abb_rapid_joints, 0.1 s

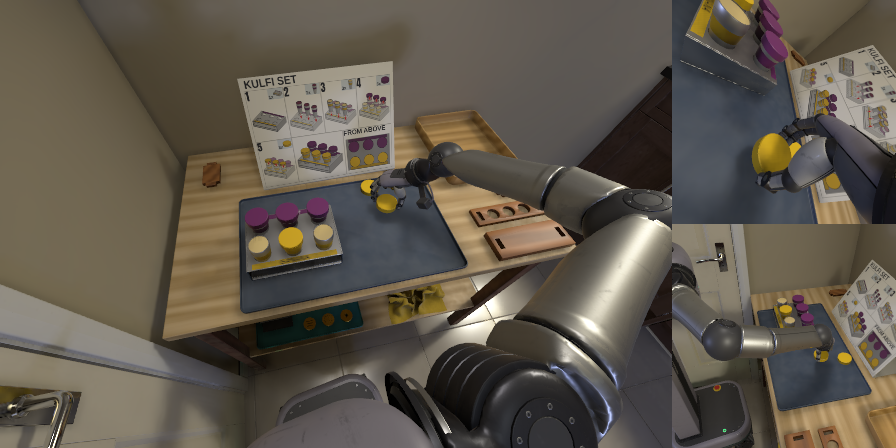R joints 112 73 47 92 -59 -36 -42, 507 -304 871, 1 -1 -100, 75 66 0, 48, tips 13 6 105, 20 68 105, 5 66 105, -9 35 49. Torso joints 763. Base. Head -19 55. Camera 118 -27 1425, 54 -19 -82, -33 -94 0
MoveAbsJ [112.1,73.1,46.7,92.4,-58.9,-36.1,-42.0], vmax, fine, tool0;
g_MoveTo 47.8;
Set_thumb [13.2,6.5,104.6];
Set_index [20.0,67.6,105.2];
Set_middle [5.1,66.2,105.1];
Set_ring [-8.8,34.8,48.7];
Set_torso [762.9];
Set_base [0.0,0.0,0.0];
Set_head [-19.5,55.2];

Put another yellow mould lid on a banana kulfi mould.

MoveAbsJ [121.6,73.1,41.4,105.5,-73.0,-34.6,-20.5], vmax, fine, tool0;
g_MoveTo 33.1;
Set_thumb [14.2,27.7,101.8];
Set_index [19.1,58.0,104.1];
Set_middle [5.1,55.0,102.3];
Set_ring [-8.8,35.1,47.8];
Set_head [-19.4,55.1];
